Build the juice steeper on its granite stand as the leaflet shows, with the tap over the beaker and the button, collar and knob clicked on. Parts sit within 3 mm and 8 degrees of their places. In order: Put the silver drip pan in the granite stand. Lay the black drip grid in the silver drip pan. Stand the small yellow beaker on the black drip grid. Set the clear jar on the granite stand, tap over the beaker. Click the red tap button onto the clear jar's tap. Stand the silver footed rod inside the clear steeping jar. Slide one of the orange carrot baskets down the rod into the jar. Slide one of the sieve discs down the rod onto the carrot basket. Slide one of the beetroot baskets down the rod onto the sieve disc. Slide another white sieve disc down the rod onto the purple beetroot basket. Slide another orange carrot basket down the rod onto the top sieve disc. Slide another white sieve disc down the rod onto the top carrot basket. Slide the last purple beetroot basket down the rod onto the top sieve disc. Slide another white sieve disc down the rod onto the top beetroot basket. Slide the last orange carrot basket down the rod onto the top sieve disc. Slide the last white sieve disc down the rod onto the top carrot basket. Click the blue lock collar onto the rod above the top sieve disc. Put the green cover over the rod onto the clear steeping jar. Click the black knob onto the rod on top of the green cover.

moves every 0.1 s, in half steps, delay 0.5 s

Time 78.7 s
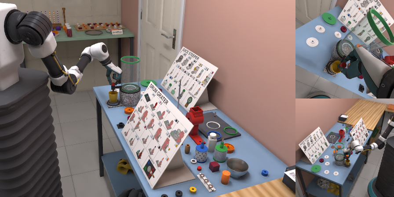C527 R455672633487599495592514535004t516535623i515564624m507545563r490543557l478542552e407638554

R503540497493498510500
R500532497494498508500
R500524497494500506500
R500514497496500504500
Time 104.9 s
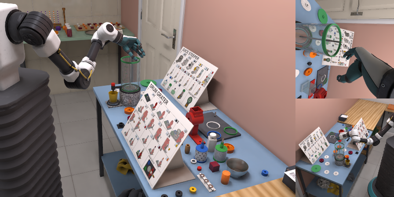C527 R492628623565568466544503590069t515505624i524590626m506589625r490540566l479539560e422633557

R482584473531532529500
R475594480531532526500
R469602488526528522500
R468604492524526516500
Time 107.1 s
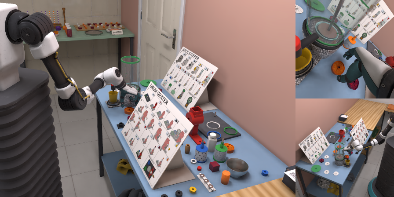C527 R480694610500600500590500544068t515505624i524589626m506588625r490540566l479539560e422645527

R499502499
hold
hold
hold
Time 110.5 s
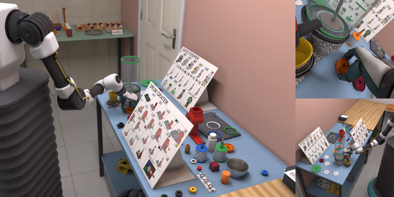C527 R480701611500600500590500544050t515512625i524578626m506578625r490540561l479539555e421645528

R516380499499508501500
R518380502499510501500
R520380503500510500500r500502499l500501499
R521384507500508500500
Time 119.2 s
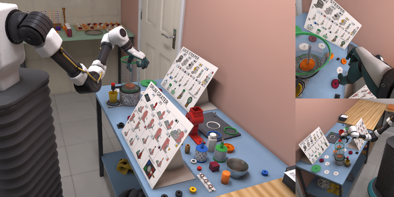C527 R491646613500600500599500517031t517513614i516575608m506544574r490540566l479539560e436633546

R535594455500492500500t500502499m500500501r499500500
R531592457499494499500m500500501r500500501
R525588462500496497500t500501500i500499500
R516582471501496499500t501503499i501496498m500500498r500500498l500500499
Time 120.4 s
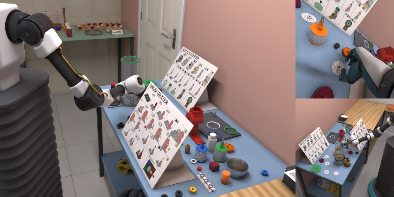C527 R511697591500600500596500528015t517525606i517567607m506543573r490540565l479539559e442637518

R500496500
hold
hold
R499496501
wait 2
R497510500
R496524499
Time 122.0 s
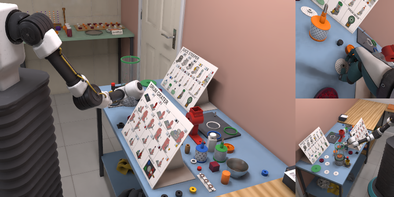C527 R511705591500600500596500528015t518526606i517568607m506543574r490540566l479539560e440638521

Rt500505500
hold
Rt499500500i501496500
Rt500497500i501495500
hold
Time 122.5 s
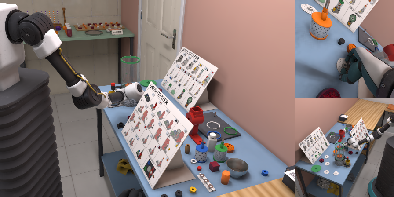C527 R511707592500600500596500528015t518526606i518568607m506543574r490540566l479539560e439638522

Ri500496501
Ri500496501
Ri500496501
Ri500496500
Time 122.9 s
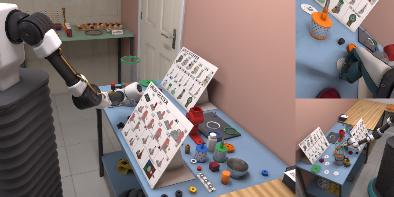C527 R511707592500600500596500528009t517530606i518563607m506543574r490540566l479539560e439639522

Rt500502500i500500499l500500499
Rt500505499i500498499m500500498r500500498l500501498
Rt500506498i501497498m500500497r500500497l501500497
Rt500504498m500500497r500500497l501501497
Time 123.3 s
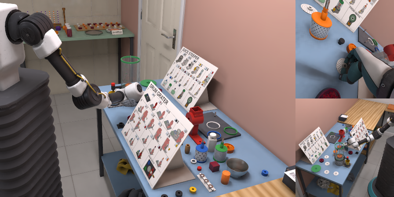C527 R511707591500600500596500528009t517526606i519557607m506543574r490540566l479539560e439639522

R499496499i501495498m500500497r500500497
R497482500m500500497r500500497l501500498
R499464501m500500497r500500497l500500498
R496440510
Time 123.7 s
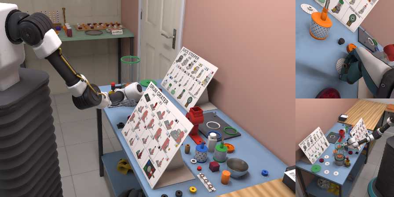C527 R511707591500600500596500528007t518528606i519556607m506543574r490540566l478539559e439639522

R491422517t499502499m500500497r500500497l500500498
R484408527
R480400534i501494497m500500497r500501497l500501498
R481396538
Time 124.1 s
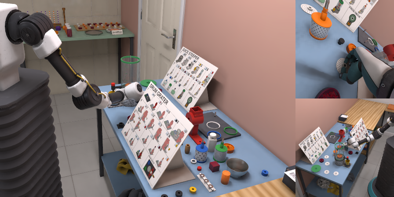C527 R511706591500600500596500527006t518530606i519557608m506544570r490540562l479540556e439638522

R482394539m500501498l500501498
R481396541
R481396541m500501498r499501499l500501499
R479396542500502500500
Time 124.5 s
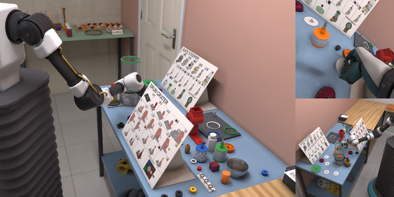C527 R509692594500600500596500527006t518530606i519557608m506544566r490540559l479540553e442637519

R479398542500504500500
R478398546r500502500
R475402549499502499500
R469406555
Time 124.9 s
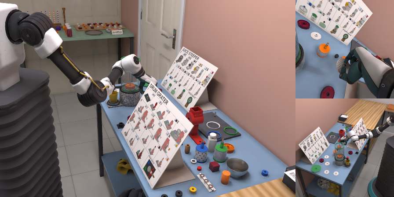C527 R506671602500600500596500527006t518530606i519557608m506544564r490541557l478541551e444635524

R465410559
R458418563
R453426567
R452438566500498500500
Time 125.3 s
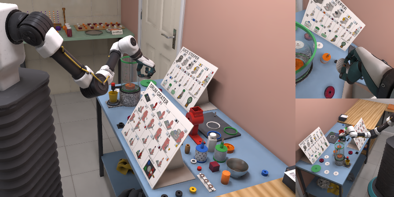C527 R502650612500600500597500526006t518530606i519557608m506545562r490542556l478542551e444631538

R455450560500496500500
R462470547
R473488532
R484498515
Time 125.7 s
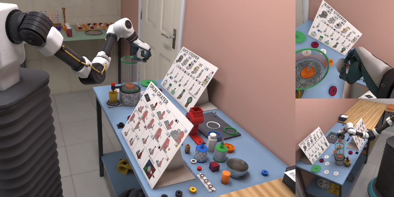C527 R495632624501600500597499525006t518530606i519557608m506545562r490543556l478542551e438625557

hold
R499496499501498501500
hold
hold
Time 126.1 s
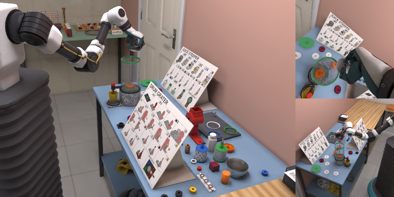C527 R486622637501600499596500527006t518530606i519557608m506545562r490543556l478542551e430617571

hold
hold
R496496499
hold
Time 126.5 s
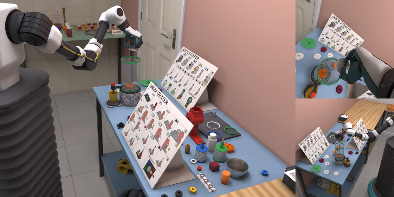C527 R484622639500600500596500527006t518530606i519557608m506545562r490543556l478542551e428616573

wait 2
R486510505501500496500
R477528511500500494500
R474542511500500494500
R483542508
R491538503
R496530499
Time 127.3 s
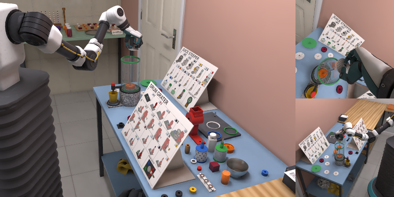C527 R484622639500600500596500528006t518530606i519557608m506545562r490543556l478542551e428616573

R496532499
R496538499
R497538500
R499534499t499501499i501495497
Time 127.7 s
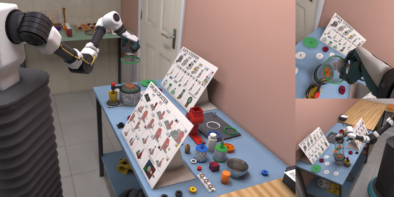C527 R481630641503600500596497528006t518530606i519557608m506545562r490543556l478542551e423621571

R499520499t500501500i500498499
R497506497t500499500i500501500
Rt500496501i500503500
Rt500494500i500505500
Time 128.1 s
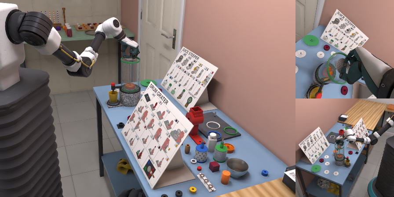C527 R480638641503600500596497528006t518530606i519557608m506545562r490543556l478542551e422623569

hold
Rt500500499i499506499m500499504r500498503l501498502
Rt500504499m500499506r500499503l501497503
Rm500500507r500498507l500498505
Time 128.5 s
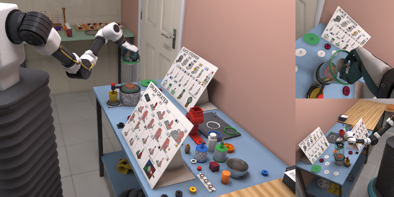C527 R480643641503600500596497528007t518529607i518558608m506545562r490543556l478542551e422625567

Rm500500506r500499505l500499504
R497494500m500500505r500500504
R497480500m500499504r500500502l501500502
R497464497r500500502
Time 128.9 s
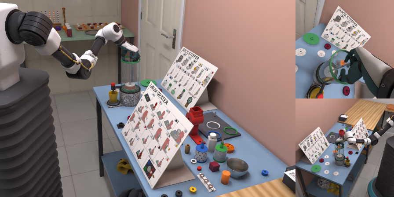C527 R480643641503600500596497528015t518524607i518563608m506545563r490543557l478541551e422625567

R497448497m500500501l501500502
R499440499l500500502
R497446500r500499501
R497460500
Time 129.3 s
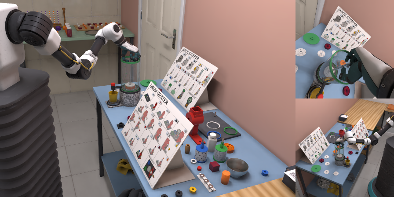C527 R480643641503600500596497528012t518528606i518566607m506544572r490541563l478539557e422625567

R496478499
R497488497
hold
hold
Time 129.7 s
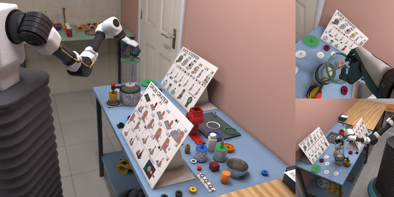C527 R480634641503600500596497528011t518528606i518566607m506543574r490541565l479539559e423622570

Ri500500501
Rt500497505i499504507m500500505
Rt500487514i500516515m499504522
Rt499473518i503530516m498525543
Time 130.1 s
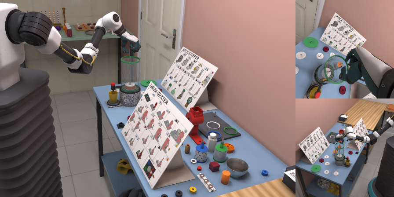C527 R480629641503600500596497528011t518528606i518566607m506543574r490540566l479539559e423620572

Rt498465511i506532508m499549543
Rt498473503i505519502m501557527
Ri504508499m502536507
Rt499495499i502503499m501519500
hold
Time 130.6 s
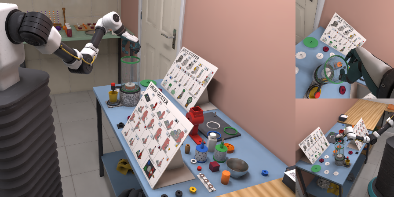C527 R480629641503600500596497528026t518520616i517578620m506544589r490540566l479539559e423620571

hold
hold
R502488482500502500500t500505501i500497499m500493500
R505484462500506500500t500512501i500491499m500487500
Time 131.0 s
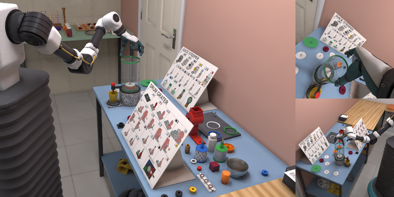C527 R480629641503600500596497528096t516489623i523604625m506601625r490540566l479539559e423620571

R510496435500510500500t500515501i500490500m500487500
R512518414500510500500m500494500
R509546408500508500500i500497500m500497500r500500499l500500499
R503568414499506501500t500503500i500496500m500495500r500501500l501500500
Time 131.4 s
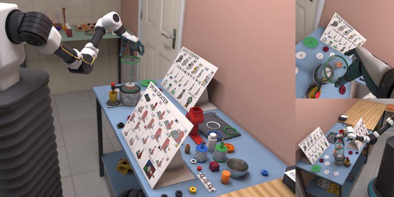C527 R480629641503600500596497528096t515488623i523602626m506606625r490540566l479539559e423620571

R499584426t500505500i500498500m500497500
R497590433500498503500t500501500i500498500m500497500r500500501l500500501
R497594436500496503500
R498592435500494500500
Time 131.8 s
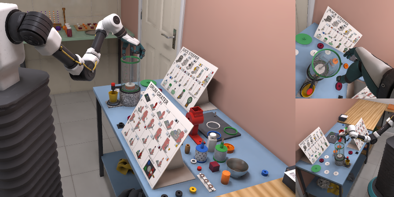C527 R483631627503600500598497522074t515503624i523592626m506593625r490540566l479539559e427626564

R500594434500494500500
R503594434501494501500
R505592436501494501500
R507592438
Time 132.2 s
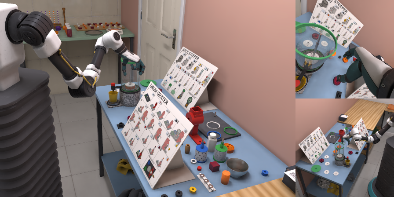C527 R483649612502600500598499521068t515506624i523589625m506589625r490540566l479539560e430637544

R505590448499496501500
R504584460
R502566476
R500546489
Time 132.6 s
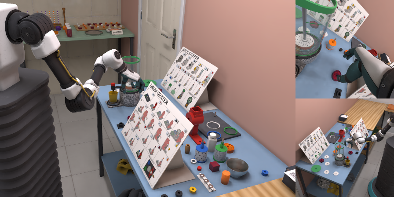C527 R484670598501600500597499525068t515505624i523588625m506589625r490540566l478539560e431642521

R499522499
hold
hold
hold
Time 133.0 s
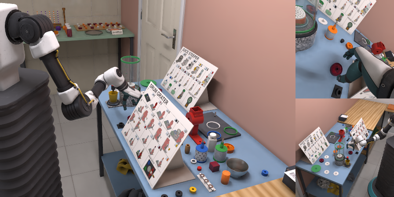C527 R486688588500600500596500527068t515505624i523588625m506589625r490540566l478539560e431643507

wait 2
R500496503
hold
R501498501
hold
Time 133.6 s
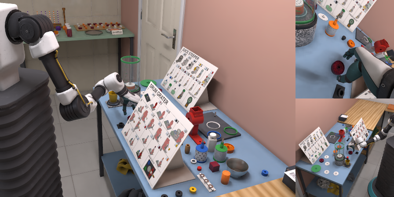C527 R486693587500600500596500527068t515505624i523588625m506589625r490540566l478539560e430643506

hold
R497510500
R497524500
R497532500
R497532500
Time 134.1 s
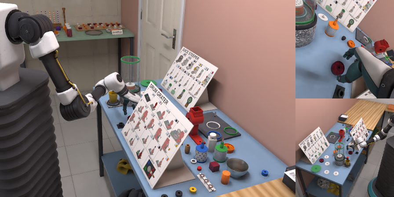C527 R486693587500600500596500527068t515505624i523588625m506589625r490540566l478539560e430643506

R497528500
R497520500
R499510501
hold
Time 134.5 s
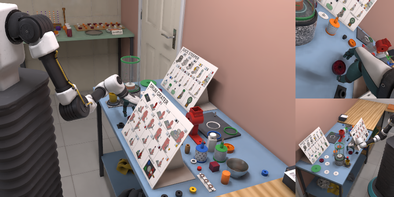C527 R486696587500600500596500527068t515505624i523588625m506589625r490540566l478539560e429644507

hold
hold
Rt500505500i500495500m501495500
hold
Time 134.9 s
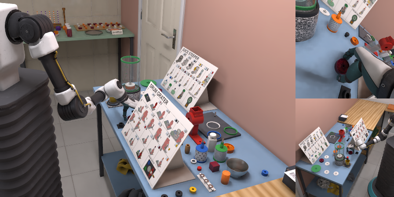C527 R486702587500600500596500527068t515505624i523588625m506589625r490540566l478539560e427645508

Rt500505500i500495500m500495500
Rt500505500i500495500m500495500
Ri500495500m500495500
Rt500504500i500495500m500495500
Rt500499500i501500500m500495500
Rt500505500i500499500m500499500r500500499l501500499
